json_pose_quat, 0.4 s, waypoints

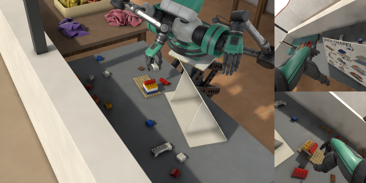R 392 3 127, -2 12 -99, 97 -25 -5, 38, tips 15 10 124, 15 83 125, 6 44 74, -10 41 66, -21 39 60. L 390 423 338, 0 0 -100, -91 -42 0, 96, tips 15 12 123, 21 -106 124, 4 -106 125, -13 -107 122, -28 -104 102. Base. Camera 1584 971 1189, -57 -53 -63, -68 73 0
{"right": {"position": [0.392, 0.003, 0.127], "rotation": [0.055, -0.789, -0.611, -0.030], "gripper": 0.038, "thumb": [0.015, 0.010, 0.124], "index": [0.015, 0.083, 0.125], "middle": [0.006, 0.044, 0.074], "ring": [-0.010, 0.041, 0.066], "little": [-0.021, 0.039, 0.060]}, "left": {"position": [0.390, 0.423, 0.338], "rotation": [0.001, -0.843, 0.538, 0.000], "gripper": 0.096, "thumb": [0.015, 0.012, 0.123], "index": [0.021, -0.106, 0.124], "middle": [0.004, -0.106, 0.125], "ring": [-0.013, -0.107, 0.122], "little": [-0.028, -0.104, 0.102]}, "base": [0.000, 0.000, 0.000]}

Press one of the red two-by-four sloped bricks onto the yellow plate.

{"right": {"position": [0.332, 0.060, 0.127], "rotation": [0.089, -0.577, -0.812, -0.020], "thumb": [0.015, 0.011, 0.124], "middle": [0.006, 0.044, 0.075], "ring": [-0.010, 0.040, 0.065]}, "left": {"position": [0.390, 0.423, 0.337]}}
